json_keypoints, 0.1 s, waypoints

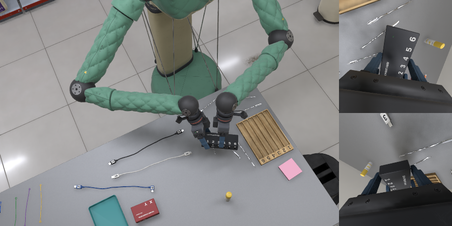R 706 -373 115, 56 8 -83, -68 62 -40, 81. L 744 -323 124, 30 -29 -91, 68 -61 42, 70. Camera 1145 -765 1692, -37 19 -91, 57 82 -6
{"right": {"points": [639.4, -382.0, 214.6, 740.3, -404.0, 135.5, 672.1, -341.7, 95.3]}, "left": {"points": [707.8, -288.5, 233.5, 774.4, -349.9, 143.0, 713.8, -295.6, 105.8]}}

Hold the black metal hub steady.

{"right": {"points": [619.1, -387.9, 242.9, 720.5, -409.2, 164.1, 651.9, -347.4, 123.6]}, "left": {"points": [708.8, -288.1, 234.4, 771.8, -346.3, 141.5, 717.8, -297.9, 108.7]}}
